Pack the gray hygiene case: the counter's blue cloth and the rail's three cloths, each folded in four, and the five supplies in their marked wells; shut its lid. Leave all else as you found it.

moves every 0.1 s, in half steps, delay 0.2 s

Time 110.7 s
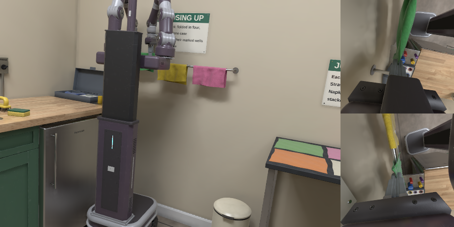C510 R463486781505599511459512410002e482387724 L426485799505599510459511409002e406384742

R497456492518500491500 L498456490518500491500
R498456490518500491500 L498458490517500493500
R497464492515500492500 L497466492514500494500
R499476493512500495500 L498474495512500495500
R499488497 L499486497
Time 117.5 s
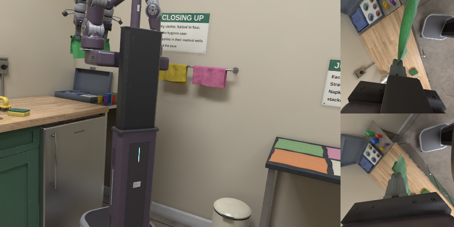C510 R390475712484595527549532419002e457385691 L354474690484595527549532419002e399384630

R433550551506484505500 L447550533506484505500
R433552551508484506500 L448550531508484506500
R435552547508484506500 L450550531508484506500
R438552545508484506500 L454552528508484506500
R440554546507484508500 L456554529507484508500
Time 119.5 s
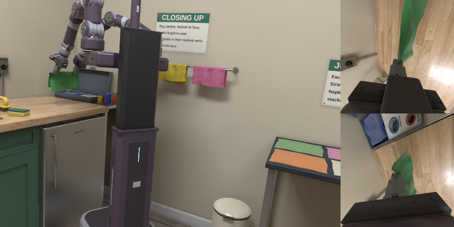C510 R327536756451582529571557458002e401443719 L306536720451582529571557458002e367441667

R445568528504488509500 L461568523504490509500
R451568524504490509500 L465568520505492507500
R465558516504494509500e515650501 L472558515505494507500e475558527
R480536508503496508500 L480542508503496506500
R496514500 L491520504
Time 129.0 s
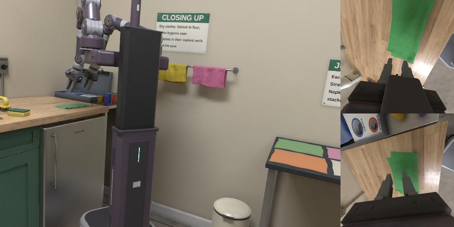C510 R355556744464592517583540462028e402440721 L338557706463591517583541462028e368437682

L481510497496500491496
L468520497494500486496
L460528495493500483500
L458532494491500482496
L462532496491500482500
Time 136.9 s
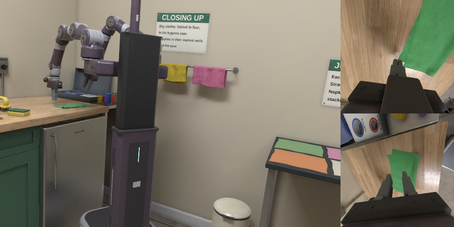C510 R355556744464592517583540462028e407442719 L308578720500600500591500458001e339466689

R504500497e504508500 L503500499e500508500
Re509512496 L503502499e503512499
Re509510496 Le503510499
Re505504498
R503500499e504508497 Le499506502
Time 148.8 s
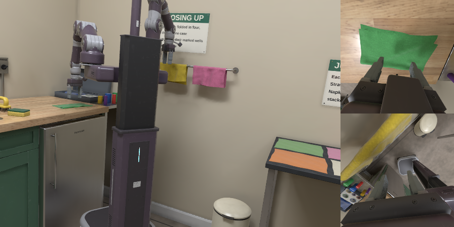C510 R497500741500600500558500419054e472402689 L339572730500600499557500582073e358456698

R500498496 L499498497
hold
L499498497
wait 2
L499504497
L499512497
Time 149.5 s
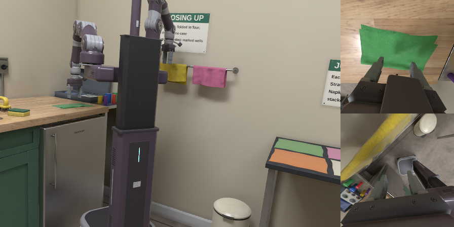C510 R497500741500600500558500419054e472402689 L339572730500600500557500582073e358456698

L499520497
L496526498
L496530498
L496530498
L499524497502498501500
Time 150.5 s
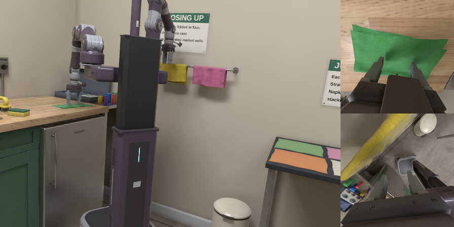C510 R497500741500600500558500419054e472402689 L338582730500600500556500583073e356465700

L501502498
L501506498
L501514498
L501518498
L501516498
L498510499
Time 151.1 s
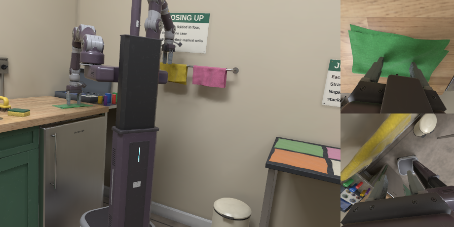C510 R497500741500600500558500419054e472402689 L338585730500600500556500583073e356467700

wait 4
L501502498
hold
hold
L499502497500500500494
hold
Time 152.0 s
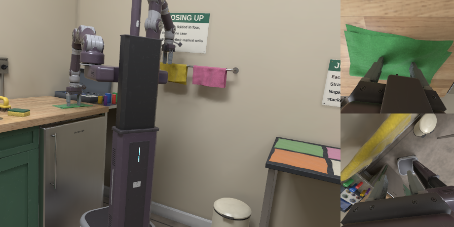C510 R497500741500600500558500419054e472402689 L338586730500600500556500583073e355469700

hold
L502502496
L502502496500500500492
hold
hold
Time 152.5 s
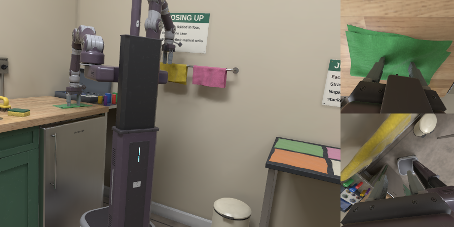C510 R497500741500600500558500419054e472402689 L338586730500600500556500583059e355469700

L501502498498500499492
hold
hold
hold
L499502497500500500493
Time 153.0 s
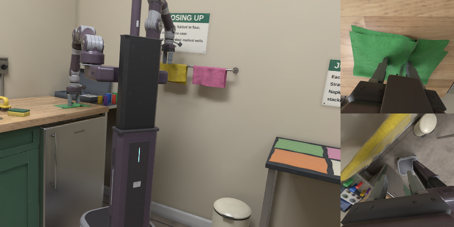C510 R497500741500600500558500419054e472402689 L338586730500600500556500583052e355469701

hold
hold
hold
L500502496500500500492
hold
hold
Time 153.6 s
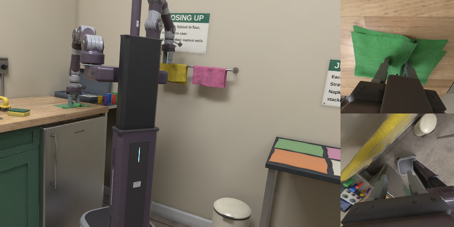C510 R497500741500600500558500419054e472402689 L338586730500600500556500583037e355469700

hold
L502502496500500500492
hold
hold
hold
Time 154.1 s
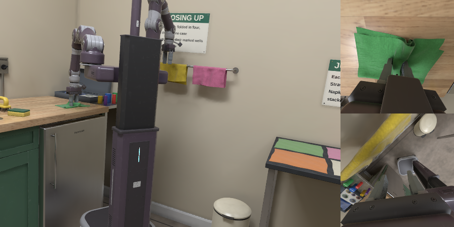C510 R497500741500600500558500419054e472402689 L338586730500600500556500583029e355469700

L501502498500500500493
hold
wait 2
L499502497500500500492
hold
hold
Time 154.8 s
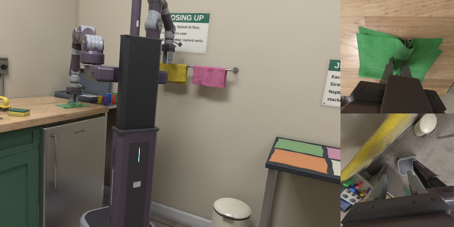C510 R497500741500600500558500419054e472402689 L338586730500600500556500583015e355469700

hold
L502502496500500500494
hold
hold
hold
L502502496500500500495
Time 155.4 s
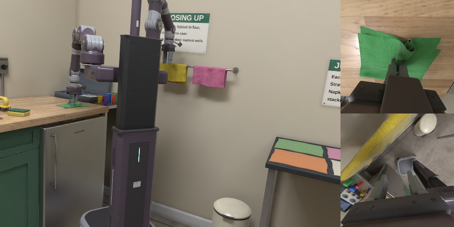C510 R497500741500600500558500419054e472402689 L338586730500600500556500583010e356469700

L499502497500500500495
L499502497500500500495
L502502496500500500495
hold
hold
hold
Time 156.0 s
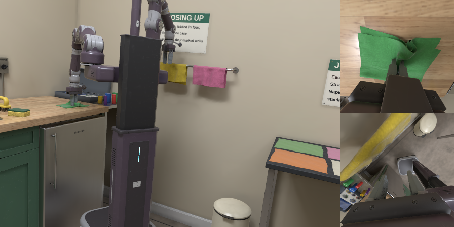C510 R497500741500600500558500419054e472402689 L338586730500600500556500583009e356469700

hold
L500486496
L499468497
L498446499
L498430499
L498426499500504500500
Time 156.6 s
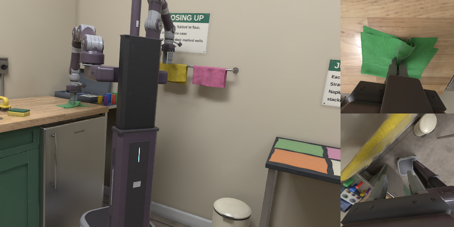C510 R496500741500600500558500419054e472403689 L337581730500600500556500583009e356463699

L497430501500508500500
L492432507499518502500
L485434515500528504500
L480440521501534507500
L479446523503534508500
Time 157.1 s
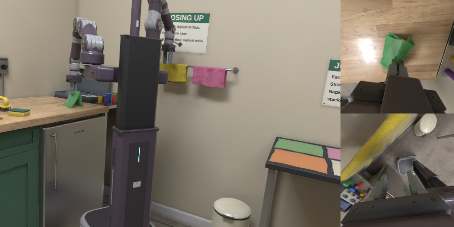C510 R497500741500600500558500419054e472402689 L336563732498600501566501575009e358450695

L481456524502534510500
L481464524501534512500
L480470526501532512500
L482474527501532512500
L482478527500532513500
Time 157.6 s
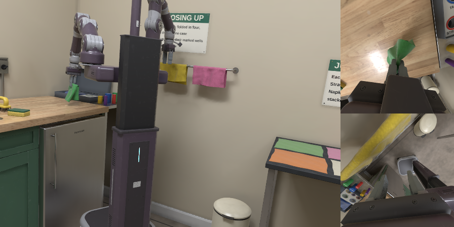C510 R497500741500600500558500418054e472402689 L330552738490599504585507552009e361445694

L481478528500532513500
L481480528500532513500
L483482529500532513500
L483484529500532513500
L483484529501532512500
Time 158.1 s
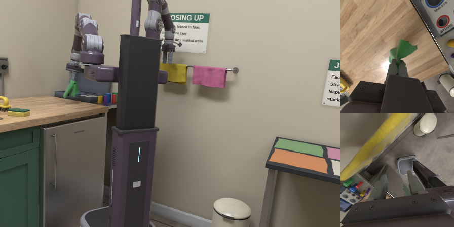C510 R497500741500600500558500419054e472402689 L325547746480598507595518525009e362445696

L483484527500532513500
L483484527499530515500
L483486527496530516500
L483488527495530518500
L486488527495530518500
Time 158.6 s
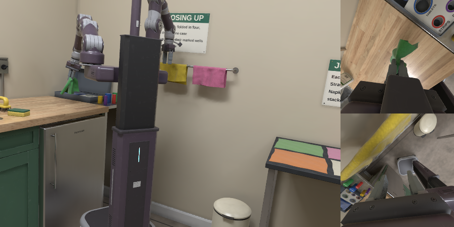C510 R497500741500600500558500419054e472402689 L321543754471595512595530497009e363447698

L486488527495528518500
L486490527495528518500
L486490527496528516500
L489492521497524514500
L493494514499518511500
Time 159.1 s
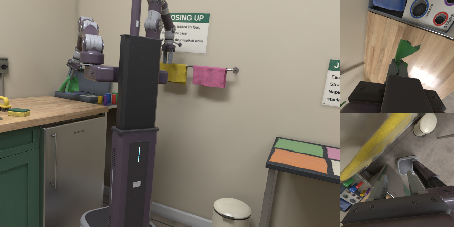C510 R497500741500600500558500419054e472402689 L317541762460590517585543471009e365450700

L497496505499510506500
hold
hold
hold
hold
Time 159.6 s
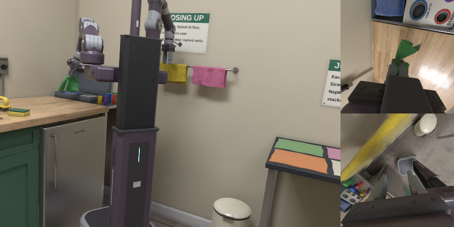C510 R497500741500600500558500419054e472402689 L316540764457588519580547463009e365451701

hold
hold
hold
hold
hold
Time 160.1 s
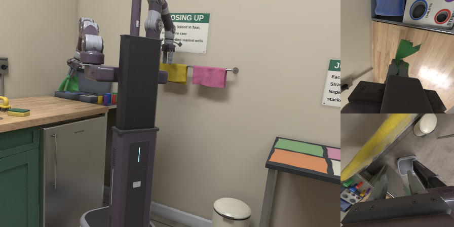C510 R497500741500600500558500419054e472402689 L316540764457588519580547464009e365451701

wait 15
L499498497
L497498494 B500500499
L494498490500498500500 B500500497
L489498486 B500499494
L484498478500496500500 B500499491
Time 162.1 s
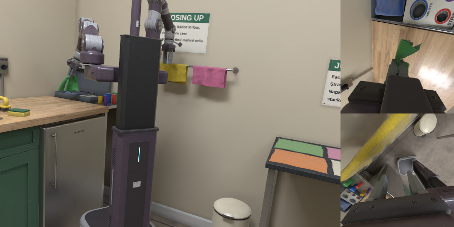C510 R497500741500600500558500418054e472402689 L316540764457588519580547464009e365450701

L480498474500494500500 B500499488
L475498469500494500500 B500499485
L471498465500494500500 B501498482
L467498460500492500500 B501498480
L466498457500490500500 B500498479
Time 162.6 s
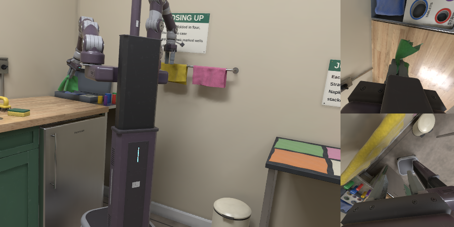C510 R502500738500600500554500416054e474402688 L316540764457588519580547463009e365448702

L464498456500490500500 B500498478
L462498451500490500500 B500498477
L461498450500490500500 B500498476
L461498453500490500500 B500498476
L461498453500490500500 B501498477
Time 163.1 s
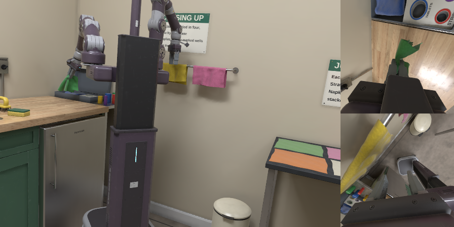C510 R509500734500600500547500412054e478402686 L316540764457588519581547464009e364445704

L462498456500492500500 B501498477
L464498456499492502500 B500498478
L467496460499492502500 B500498480
L473498461500492500500 B500499482
L475498466500494500500 B500499484
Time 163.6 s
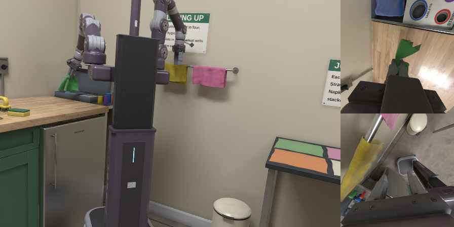C510 R517500729500600500540500408054e482402684 L316540764457588519580547464009e364443707

L476498472500494500500 B500499486
L482498479 B501499489
L488498485500496500500 B501499492
L492498489 B500499495
L496498491
